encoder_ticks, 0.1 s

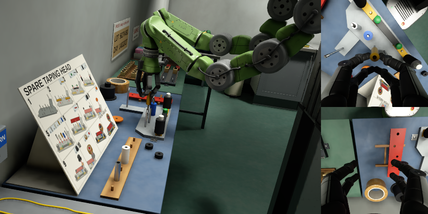R joints 17 14 54 40 126 140 18, 571 -352 129, -1 0 -100, 0 100 0, 77, tips 18 -46 147, 18 47 147, -18 46 147, -18 -46 147. L joints -23 33 11 73 111 158 89, 563 -10 120, 0 0 -100, -70 71 0, 14, tips 19 15 146, 18 -15 146, -18 -5 146, -18 6 145. Torso joints 781. Base. Camera 415 1180 525, 7 -93 -35, -98 -12 13
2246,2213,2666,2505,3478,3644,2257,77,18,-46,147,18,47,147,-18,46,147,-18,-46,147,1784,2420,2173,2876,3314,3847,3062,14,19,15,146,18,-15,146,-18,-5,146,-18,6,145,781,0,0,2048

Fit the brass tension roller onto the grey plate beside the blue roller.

2246,2212,2666,2505,3478,3644,2257,76,18,-46,147,18,47,146,-18,46,147,-18,-46,147,1786,2423,2161,2881,3331,3833,3076,0,19,4,142,18,2,139,-18,8,138,-18,-8,138,782,0,0,2048
